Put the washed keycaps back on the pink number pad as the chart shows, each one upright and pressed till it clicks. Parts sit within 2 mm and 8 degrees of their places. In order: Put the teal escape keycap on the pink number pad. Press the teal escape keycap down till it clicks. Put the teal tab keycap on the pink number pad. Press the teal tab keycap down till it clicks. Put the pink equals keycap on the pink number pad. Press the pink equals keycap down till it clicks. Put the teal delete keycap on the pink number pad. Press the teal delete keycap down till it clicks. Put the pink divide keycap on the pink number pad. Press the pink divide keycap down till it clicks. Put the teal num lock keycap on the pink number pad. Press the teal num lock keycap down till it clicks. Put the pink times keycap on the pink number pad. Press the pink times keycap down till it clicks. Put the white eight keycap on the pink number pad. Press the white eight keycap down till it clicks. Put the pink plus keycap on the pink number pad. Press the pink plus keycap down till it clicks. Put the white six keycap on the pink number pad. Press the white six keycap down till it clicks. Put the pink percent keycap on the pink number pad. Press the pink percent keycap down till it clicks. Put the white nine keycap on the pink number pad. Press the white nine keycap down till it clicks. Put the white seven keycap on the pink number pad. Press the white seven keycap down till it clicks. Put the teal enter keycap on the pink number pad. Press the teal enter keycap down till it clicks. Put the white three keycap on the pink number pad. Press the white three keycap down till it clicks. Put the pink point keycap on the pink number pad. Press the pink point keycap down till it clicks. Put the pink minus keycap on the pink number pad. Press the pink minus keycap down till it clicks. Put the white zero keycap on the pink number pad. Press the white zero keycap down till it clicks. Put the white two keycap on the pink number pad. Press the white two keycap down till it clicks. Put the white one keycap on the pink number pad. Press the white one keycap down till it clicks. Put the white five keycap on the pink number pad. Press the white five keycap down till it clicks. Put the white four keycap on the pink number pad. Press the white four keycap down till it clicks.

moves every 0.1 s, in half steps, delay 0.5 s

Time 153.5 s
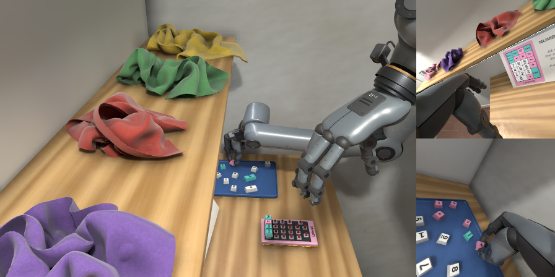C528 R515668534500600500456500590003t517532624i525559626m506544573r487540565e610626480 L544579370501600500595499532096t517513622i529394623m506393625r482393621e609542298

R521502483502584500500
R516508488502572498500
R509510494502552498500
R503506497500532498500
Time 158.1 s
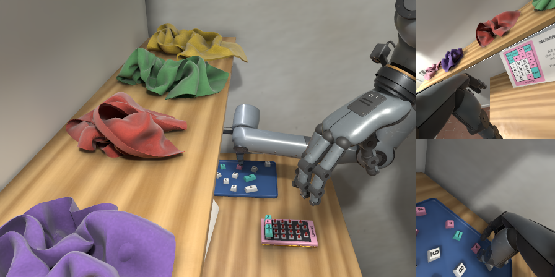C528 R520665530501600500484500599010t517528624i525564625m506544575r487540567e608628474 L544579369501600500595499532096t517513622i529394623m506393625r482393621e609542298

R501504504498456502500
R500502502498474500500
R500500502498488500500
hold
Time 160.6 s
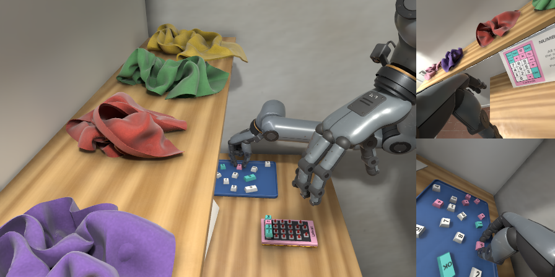C528 R519671531500600500416500554002t516532624i524559626m506544575r487540567e624625488 L544579370501600500595499532096t517513622i529394623m506393625r482393621e609542298

R500498500
R500486500
R500476498
R502476491500498500500
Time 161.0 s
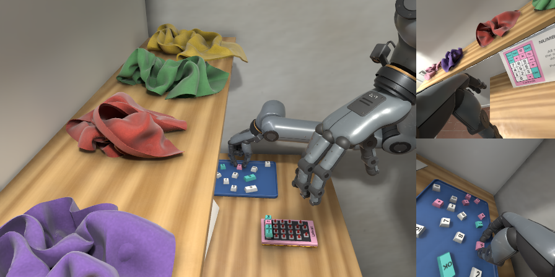C528 R520671531500600500416500554003t516532624i525559625m506544573r487540565e624625488 L544579370501600500595499532096t517513622i529394623m506393625r482393621e609542298

R506480480
R510478455500496500500
R516476425500494500500
R524478394500492500500
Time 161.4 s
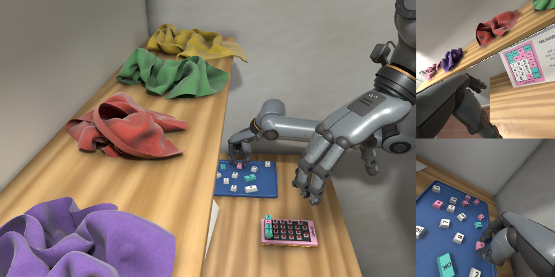C528 R519668530500600500416500554003t516532623i525559625m506544573r487540565e624625488 L544579370501600500595499532096t517513622i529394623m506393625r482393621e609542298

R528482375500490500500
R529486364500490502500e548508467
R531490362501490504500e553496490
R531494362502490508500e556490504
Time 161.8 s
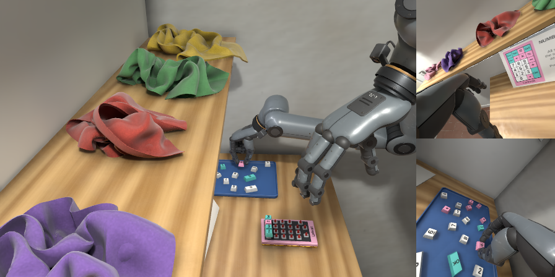C528 R521664521500600500414500551003t516532623i525559625m506544573r487540565e628626485 L544579370501600500595499532096t517513622i529394623m506393625r482393621e609542298

R531498362501490514500e552488505
R533502362501490516500e549490497
R533502364501490516500e535490502
R529506379499490515500e524494497
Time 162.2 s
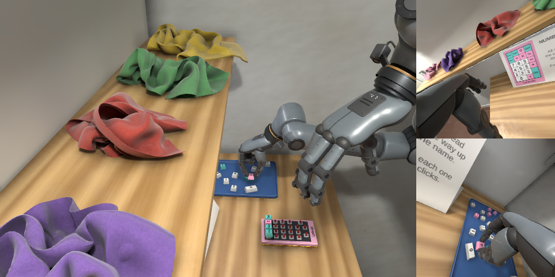C528 R528660493498600501411498545003t516532623i525559625m506544573r487540565e639628479 L544579369501600500595499532096t517513622i529394623m506393625r482393621e609542298

R523508401499492513500e517500486
R515510431499494506500e505500495
R509508459e496500501
R502504483
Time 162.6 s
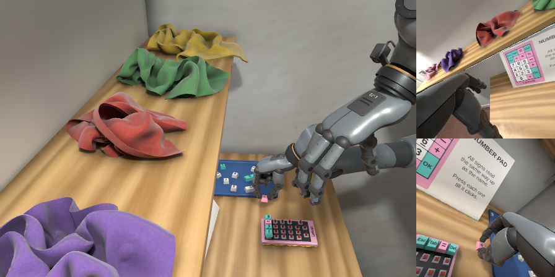C528 R534660463487599503409487538003t516532623i525559625m506544573r487540565e649626479 L544579370501600500595499532096t517513622i529394623m506393625r482393621e609542298

R501502496
hold
hold
R500508500500504500500e497500503
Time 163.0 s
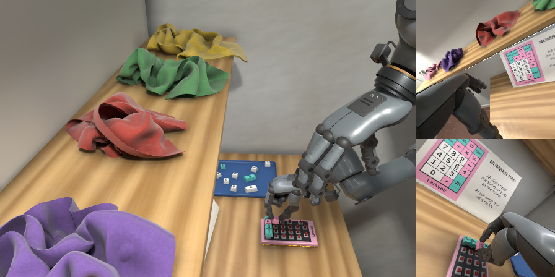C528 R538662447481598502408482535003t516532623i525559625m506544573r487540565e650626477 L544579369501600500595499532096t517513622i529394623m506393625r482393621e609541298

R502516500500508500500e495502505
R502518500
R500516500
hold
R500502500
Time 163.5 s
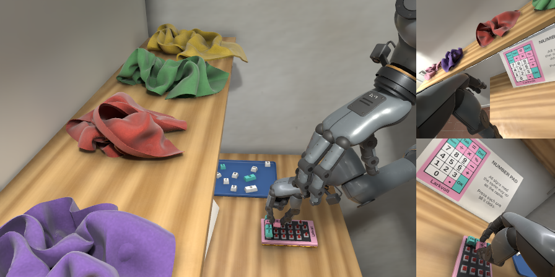C528 R538662447481598502408482535003t516532623i525559625m506544573r487540565e650626477 L544579370501600500595499532096t517513622i529394623m506393625r482393621e609542298

hold
hold
R498498502500502500500
hold
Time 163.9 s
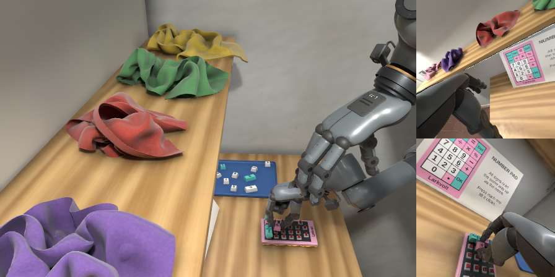C528 R538666447482598502409482538003t516532623i525559625m506544573r487540565e649626478 L544579370501600500595499532096t517513622i529394623m506393625r482393621e609542298

R498500500
R498504500
hold
hold
Rt502502500i500499500m500500499
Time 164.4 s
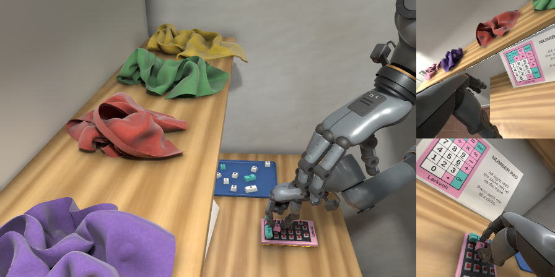C528 R538666447482598503409482539003t516532623i525559625m506544573r487540565e649626477 L544579369501600500595499532096t517513622i529394623m506393625r482393621e609542298

Rt501501500m500500499
Rt500499500i500501500m500500501
Ri500502500m500500501
Rt499498500i500502500
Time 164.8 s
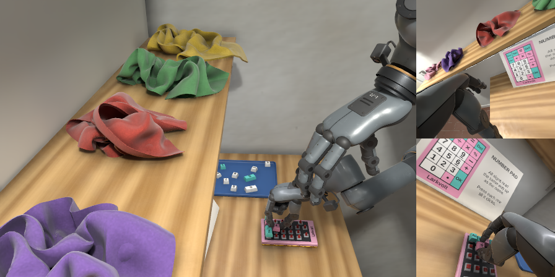C528 R538666447482598502410482539003t516532623i525559625m506544573r487540565e649626477 L544579369501600500595499532096t517513622i529394623m506393625r482393621e609542298

Rt499497500i500503500
Rt499496500i500504500
Rt500495500
Rt500496500i500503500
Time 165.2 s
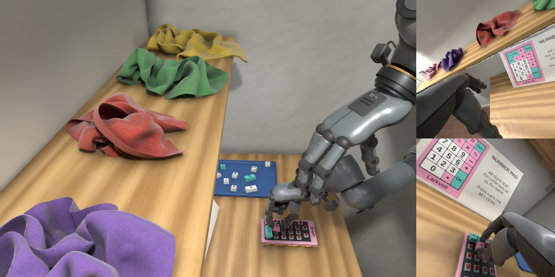C528 R538666447482598502409482539004t516531624i525560625m506544573r487540565e649626477 L544579370501600500595499532096t517513622i529394623m506393625r482393621e609542298

Rt500497500
Ri500502500
R500500500
R500496500
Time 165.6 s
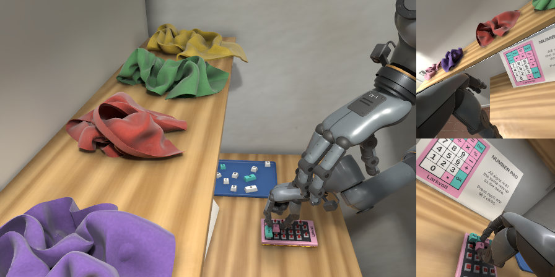C528 R538666447482598503409482539009t516528623i525563625m506544573r487540565e649626477 L544579370501600500595499532096t517513622i529394623m506393625r482393621e609542298

R500486500500500502500
R496476501501500504500t500502500i500499500
R484480503501500506500i500499500r500500501
R475492506t501502500m500500501
R480506504500500502500m500500502r500500502
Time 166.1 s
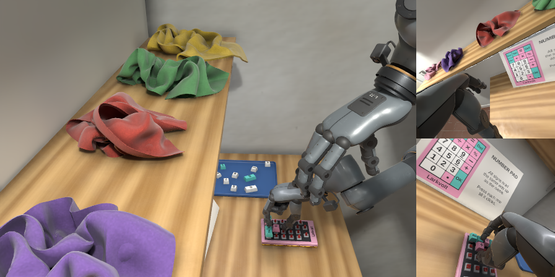C528 R538665447481598503410482539012t516526623i525565625m506544573r487540565e649626477 L544579370501600500595499532096t517513622i529394623m506393625r482393621e609542298

R492516502
R498526500
R502532500
R500534502500500500500
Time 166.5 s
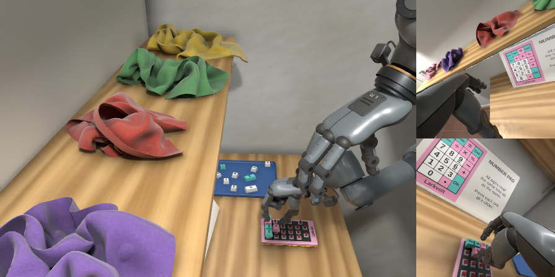C528 R535662448479598503410479538010t516527623i525564625m506544573r487540565e647627477 L544579370501600500595499532096t517513622i529394623m506393625r482393621e609542298

hold
Rt501495502
hold
R495526505t501494502
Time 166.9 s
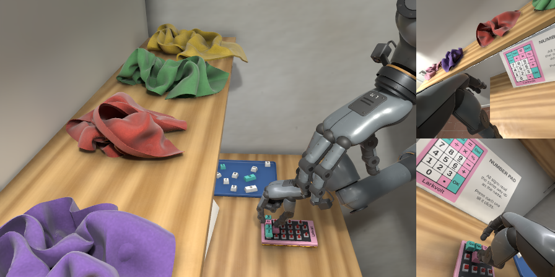C528 R534665447477597503410478538006t516531622i525564625m506544575r487540567e647627477 L545579369500600500595500532096t517513622i529394623m506393625r482393621e609542298

R497504505t501494503
R495482507t501493503e495498507
R491474514500500500500t500492502
R490480527499498496500
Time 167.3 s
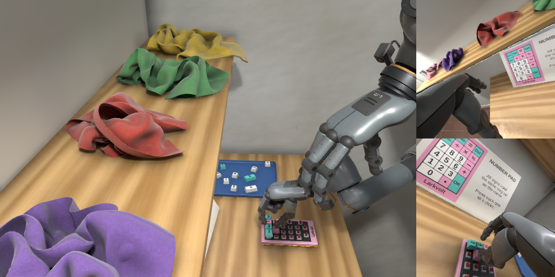C528 R534665447477597502410478538006t516531622i525564625m506544575r487540567e647627477 L545579369500600500595500532096t517513622i529394623m506393625r482393621e609542298

R483486555500494492500t499501499
R473490584499492488500t499504499
R461494611499490484500e466478569
R455498629498486480500e456468581
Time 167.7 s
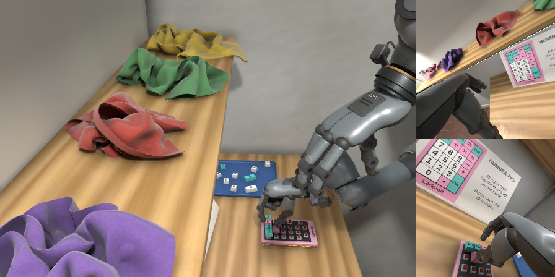C528 R533662449479598503410479538012t517525625i525564625m506544575r487540567e646627478 L543580370501600500595499532096t517513622i529394623m506393625r482393621e609542298

R453498637500486480500e450460581
R453498637500486482500
R455500637499486488500
R456504637499486496500
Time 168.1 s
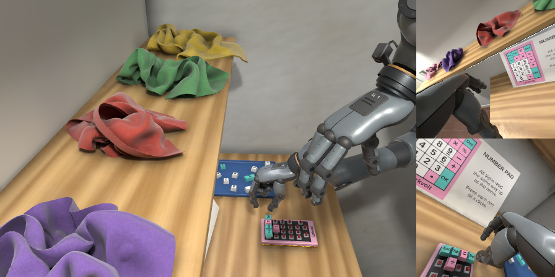C528 R527660469489599501406489532010t516527624i525564625m506544575r487540567e641624488 L544579369501600500595499532096t517513622i529394623m506393625r482393621e609542298

R456510635500488500500
R459514630500488500500
R464518615500488500500
R472520594500490502500
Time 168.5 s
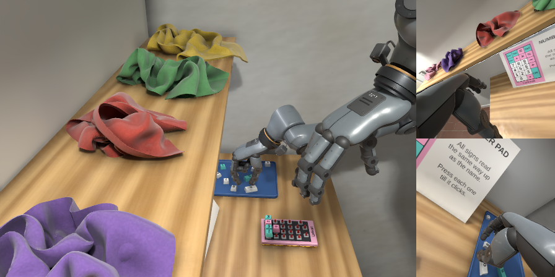C528 R517660499500600500402501521010t516528624i525564625m506544575r487540567e631615504 L544579370501600500595499532096t517513622i529394623m506393625r482393621e609542298

R483520561500494502500
R491516533502496500500
R497510513502498500500
hold
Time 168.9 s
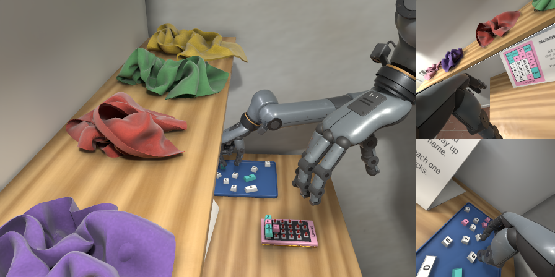C528 R509662523501600499401501513010t516528624i525564625m506544575r487540567e621606512 L544579370501600500595499532096t517513622i529394623m506393625r482393621e609542298

hold
hold
hold
R497510497
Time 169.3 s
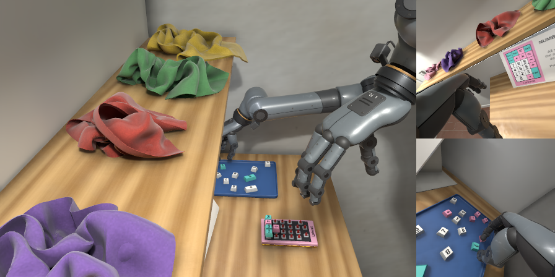C528 R506665533500600500400500509010t516528624i525564625m506544575r487540567e616604513 L544579370501600500595499532096t517513622i529394623m506393625r482393621e609542298

R492520493
R494526493
R497526497
R500516500
R500504500
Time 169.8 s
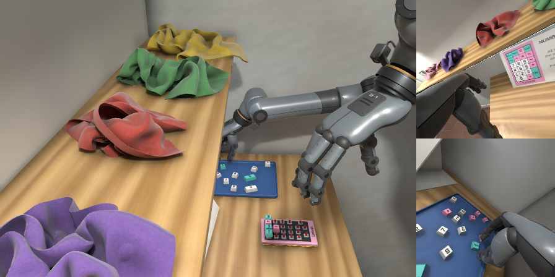C528 R506666532500600500400500510010t516528624i525564625m506544575r487540567e616604513 L544579370501600500595499532096t517513622i529394623m506393625r482393621e609542298

hold
hold
Rt501504500i500499501
Rt501506500i500496501
